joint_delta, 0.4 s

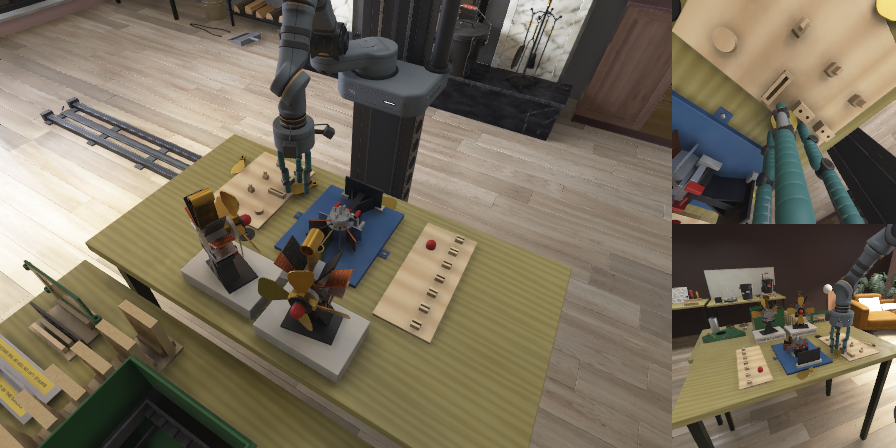R joints 39 -58 35 109 -11 42 11, 520 16 22, 0 0 -100, -6 -100 0, 42. Torso joints 711. Base. Camera 1177 529 745, -59 -35 -73, -52 85 1

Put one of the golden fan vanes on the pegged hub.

R481526427475472615454488 B500500500
